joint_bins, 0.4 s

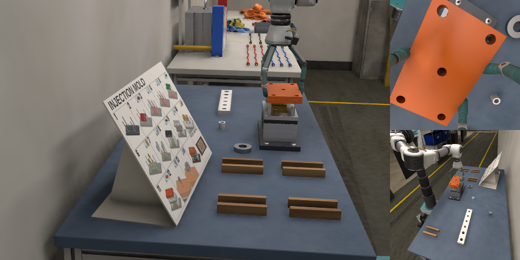R joints 81 45 -96 124 78 -84 84, 475 -130 151, 0 0 -100, 100 -9 0, 95, tips 0 -74 199, 32 31 200, -29 32 199. Torso joints 472. Base. Camera 702 1343 532, 2 -94 -33, -100 -2 1

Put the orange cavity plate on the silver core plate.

128 128 128 127 128 128 129 116 128 128 128 128 128 128 128 128 128 128 128 128 128
